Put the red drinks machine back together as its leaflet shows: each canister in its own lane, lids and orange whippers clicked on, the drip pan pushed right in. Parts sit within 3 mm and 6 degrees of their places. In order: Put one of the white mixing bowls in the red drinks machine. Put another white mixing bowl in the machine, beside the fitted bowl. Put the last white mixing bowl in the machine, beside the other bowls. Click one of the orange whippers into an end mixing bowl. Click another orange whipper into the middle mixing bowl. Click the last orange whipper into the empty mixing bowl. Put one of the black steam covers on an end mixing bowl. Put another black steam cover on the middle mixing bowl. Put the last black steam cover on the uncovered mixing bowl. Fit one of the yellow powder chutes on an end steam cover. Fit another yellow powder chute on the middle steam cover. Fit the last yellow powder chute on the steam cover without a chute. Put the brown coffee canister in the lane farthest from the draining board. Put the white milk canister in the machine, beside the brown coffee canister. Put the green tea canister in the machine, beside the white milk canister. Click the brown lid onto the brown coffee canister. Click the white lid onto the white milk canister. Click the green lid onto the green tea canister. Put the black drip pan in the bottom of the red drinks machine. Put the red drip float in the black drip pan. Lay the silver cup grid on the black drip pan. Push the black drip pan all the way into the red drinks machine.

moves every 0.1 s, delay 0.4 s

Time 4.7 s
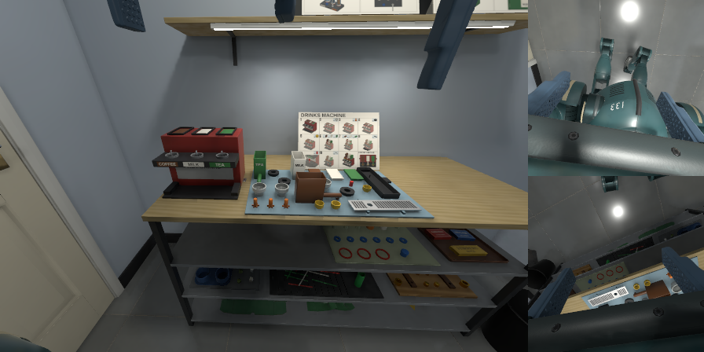C528 R548497288499600501403499522110e588473232 L486488290500600499598500478110e426468263 E513528

hold
R500498500 L500498500
R500493500e500493500 L500493500e500493500
R500486500e500485500 L500486500e499485500
R500480500e500479500 L500479500e500479500
R500475500e499478501 L500475500e502478500
R500473500e498478501 L500473500e504477497
R500476500e499478501 L500477500e502478498
R500479500e500479500 L500479500e500479500
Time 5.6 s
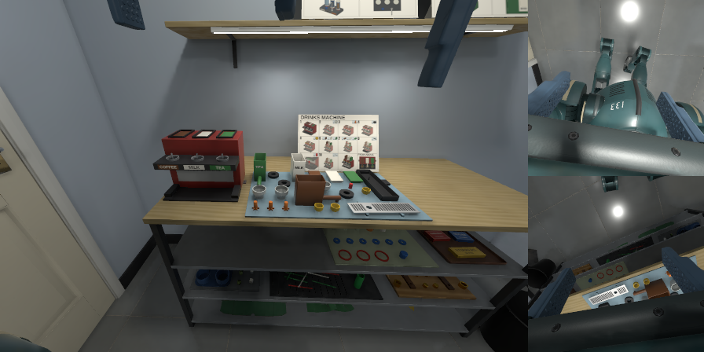C528 R548497288499600501403499522110e588473232 L486487290500600499598500478110e426468263 E513528

R500480500e500479500 L500480500e499479501
R500480500e500479500 L500479500e499479501
R500479500e500479500 L500479500e500479500
R500478500e500479500 L500478500e501478498
R500479500e500479500 L500479500e500479500
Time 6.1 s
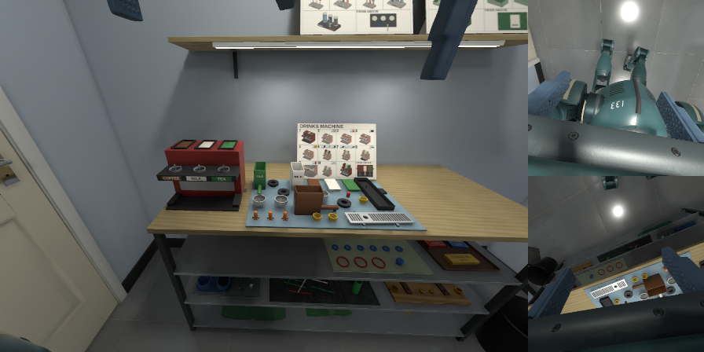C528 R548495288499600500403499522110e588473233 L486486290500600499597500478110e427468262 E513528

R500480500e500479500 L500480500e499480502
R500481500e501479500 L500481500e498480503
R500485500e503480499 L500485500e496480501
R500492500e502487499 L500492500e497487500
hold
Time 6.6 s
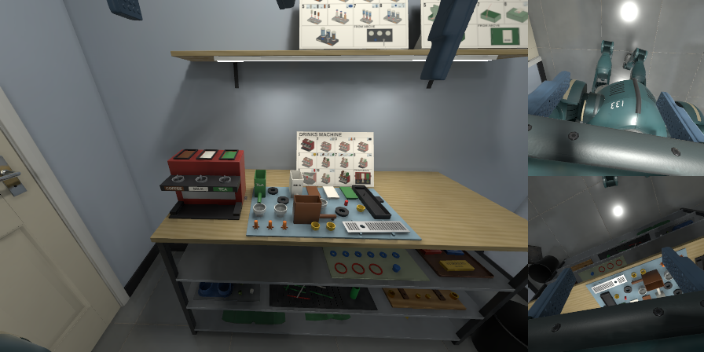C528 R548495288499600501403499522110e588473233 L486486290500600499598500478110e427468262 E513528

hold
hold
hold
hold
B503503502
